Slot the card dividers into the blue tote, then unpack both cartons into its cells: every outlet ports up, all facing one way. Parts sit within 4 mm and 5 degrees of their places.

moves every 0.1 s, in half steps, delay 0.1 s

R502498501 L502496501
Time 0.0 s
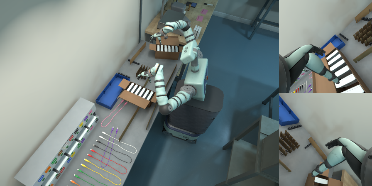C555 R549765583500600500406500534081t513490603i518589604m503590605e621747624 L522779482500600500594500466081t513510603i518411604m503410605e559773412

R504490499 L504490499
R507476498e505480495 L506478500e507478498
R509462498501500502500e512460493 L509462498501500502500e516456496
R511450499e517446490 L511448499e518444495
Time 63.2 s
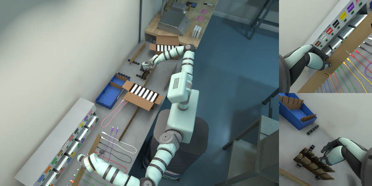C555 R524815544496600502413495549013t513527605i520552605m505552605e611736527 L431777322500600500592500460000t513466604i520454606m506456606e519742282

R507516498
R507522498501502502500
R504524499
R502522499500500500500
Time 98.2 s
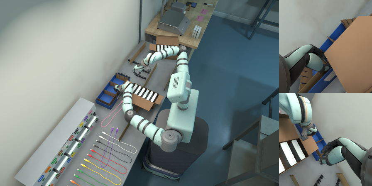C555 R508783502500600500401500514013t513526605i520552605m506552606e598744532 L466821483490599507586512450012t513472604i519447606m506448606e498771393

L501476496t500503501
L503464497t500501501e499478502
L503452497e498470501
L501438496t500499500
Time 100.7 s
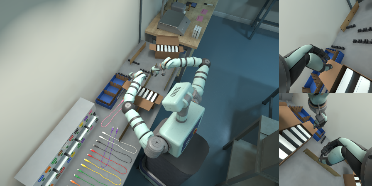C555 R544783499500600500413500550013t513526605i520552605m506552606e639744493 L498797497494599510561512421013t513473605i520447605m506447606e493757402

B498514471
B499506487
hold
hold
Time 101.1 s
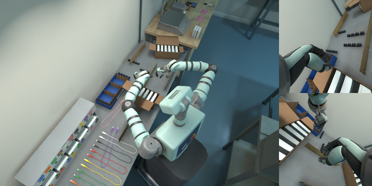C555 R553783496500600500418500558013t513526605i520552605m506552606e647744481 L507796498495599511553512416013t513473605i520447605m506447606e493757405

hold
hold
hold
hold
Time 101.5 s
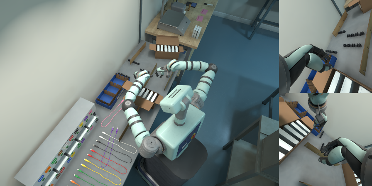C555 R553783497500600500418500558013t513526605i520552605m506552606e647744482 L507797499494599511553512416013t513473605i520447605m506447606e493757405

hold
hold
R507502504 L494496486
R515510513 L484492469
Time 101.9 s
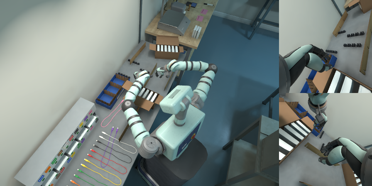C555 R553783496500600500418500558013t513526605i520552605m506552606e647744482 L507797499495599511553512416013t513473605i520447605m506447606e493757405

R527520524502498501500 L471490448498500499500
R538530535502496501500 L460488429
R549538547501496502500 L451486416499498498500
R555546555501496502500 L446484408497498497500
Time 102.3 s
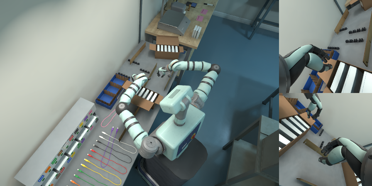C555 R559788502499600500417499556013t513526605i520552605m506552606e652741477 L501795489495599510553512416013t513473605i520447605m506447606e481757398

R558548560502496501500 L446486404
R558548560502496501500 L444486404496498499500e432484423
R559546558501496502500 L443486405494498498500
R559546558501496502500 L443484405
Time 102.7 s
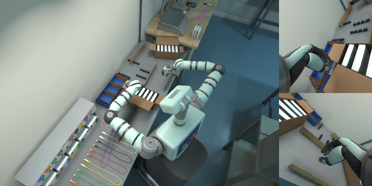C555 R571799515498600501416498554013t513526605i520552605m506552606e656736472 L490793469496599509554510417013t513473605i520447605m506447606e464755381

R559546558504496501500 L444484404494500498500
R557546557504496501500 L444486404
R553542550502496501500 L446484404496498499500
R545536541 L444484404496498499500
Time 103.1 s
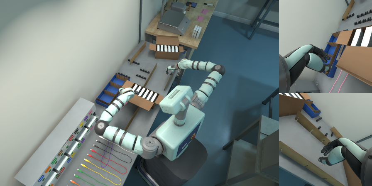C555 R583810529495600501414495551013t513526605i520552605m506552606e656738473 L478790448497600507555508417013t513473605i520447605m506447606e453753361

R533524530502498499500 L443486405497498497500
R520514518 L444486404495498496500
R511504507502498501500 L444484404
R504498499 L443484405496500499500
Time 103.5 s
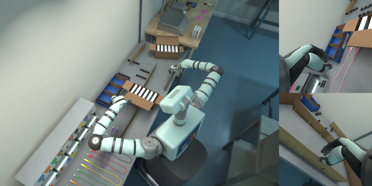C555 R590816537495600502413495550013t513526605i520552605m506552606e656742475 L466788428498600505556505417013t513473605i520447605m506447606e449750337

L443486405496500499500
L444486404496498499500
L444486404496498499500
L445486408
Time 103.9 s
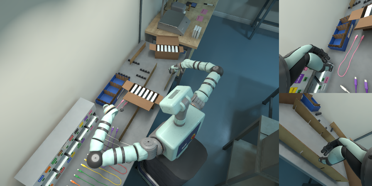C555 R591817537495600502413494549013t513526605i520552605m506552606e656743475 L454785407499600503556503417013t513473605i520447605m506447606e454746313

L451486416496500499500
L456488426
L467490445499498498500
L480494466
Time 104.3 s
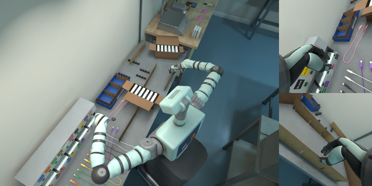C555 R591817537495600502413494549013t513526605i520552605m506552606e656743475 L443783389499600501556501417013t513473605i520447605m506447606e464739295

L490496483
L498498493
L501498496
hold
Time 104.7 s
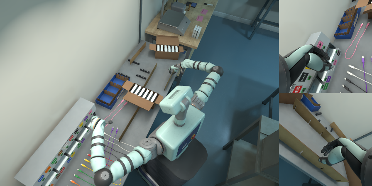C555 R591817537495600502413495549013t513526605i520552605m506552606e656743475 L440782384500600500557500418013t513473605i520447605m506447606e467737292

hold
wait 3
L502498501
hold
hold
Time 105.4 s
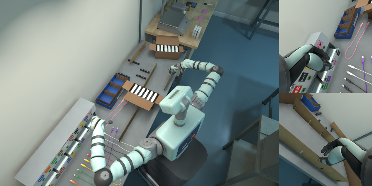C555 R591817537495600502413495549013t513526605i520552605m506552606e656743475 L440782384500600500557500418013t513473605i520447605m506447606e467737292

hold
R501506498
R501516496
R501520496 L501498498
R502522499
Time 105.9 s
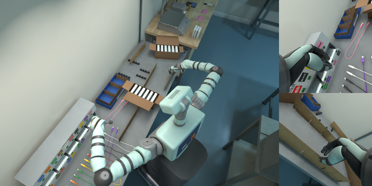C555 R591819537495600502413495549013t513526605i520552605m506552606e655744475 L440782384500600500557500418013t513473605i520447605m506447606e467737292

R502520499
R501516498
hold
hold
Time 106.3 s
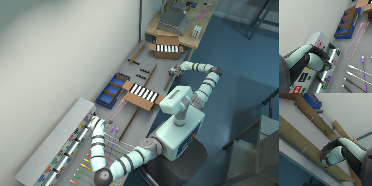C555 R591824537495600502413495549013t513526605i520552605m506552606e655747476 L440782384500600500557500418013t513473605i520447605m506447606e467737292

Rt500504500i500498500m500496500
Rt500506500i500496500m500494500
Ri500496500
Rt500506500i500495500m500494500
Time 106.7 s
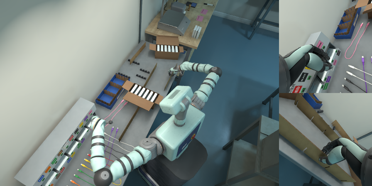C555 R591824537495600502413495549008t513529605i520551605m506549606e655747476 L440782384500600500557500418013t513473605i520447605m506447606e467737292

Rt500505500i500495500m500494500
Rt500503500i500495500m500499499
Rt500500499i500495500
Rt500507498i499499499m499496498
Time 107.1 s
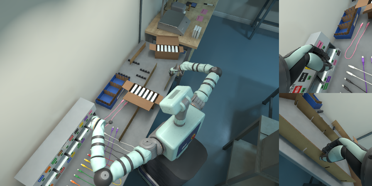C555 R591824537495600502413495549000t513532605i520545605m506545607e655747476 L440782384500600500557500418013t513473605i520447605m506447606e467737292

Rt501511496i499498498m499493497
Rm499494498
hold
Ri499496499
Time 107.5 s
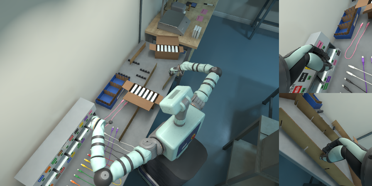C555 R591824537495600502413495549000t513534605i520546605m505545605e655747476 L440782384500600500557500418013t513473605i520447605m506447606e467737292

hold
hold
hold
hold
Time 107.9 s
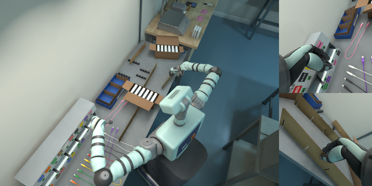C555 R591824537495600502413495549000t513534605i520546605m505545606e655747476 L440782384500600500557500418013t513473605i520447605m506447606e467737292

hold
R502484499
R502468499
R501444498
R501424496
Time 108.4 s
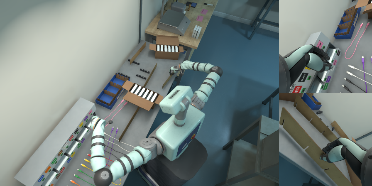C555 R591819537495600502413494549000t513534605i520546606m505545606e655745476 L440782384500600500557500418013t513473605i520447605m506447606e467737292

R501406496
R497398497
R485402494
R468412487t500509497i499495498m500495498
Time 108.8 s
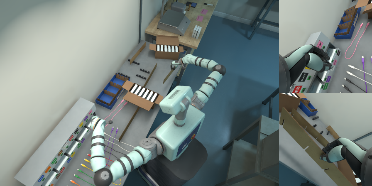C555 R590799536495600502413494549000t513534605i520546606m505545606e656736471 L440782384500600500557500418013t513473605i520447605m506447606e467737292

R446436479
R423460470
R410480467
R404492465
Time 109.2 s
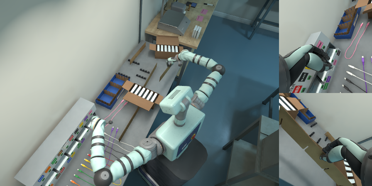C555 R576788531496600502413495549000t513534605i520545605m506545606e655736472 L440782384500600500557500418013t513473605i520447605m506447606e467737292

R402498463e458554548
R400498462
R400496462
R402496463
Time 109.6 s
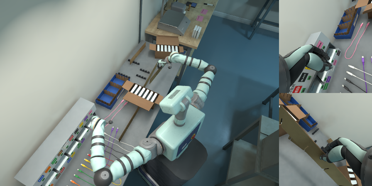C555 R555788524496600502413495549000t513534605i520545605m506545606e647748482 L440782384500600500557500418013t513473605i520447605m506447606e467737292

R402496463
R402498463
R402498463
R403496461
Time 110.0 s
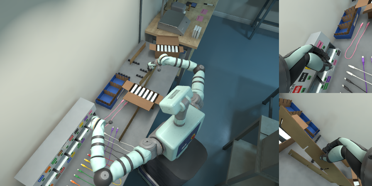C555 R533788516496600502413495549000t513534605i520545605m506545606e630756491 L440782384500600500557500418013t513473605i520447605m506447606e467737292

R404496463
R404498463
R404498463
R402498463
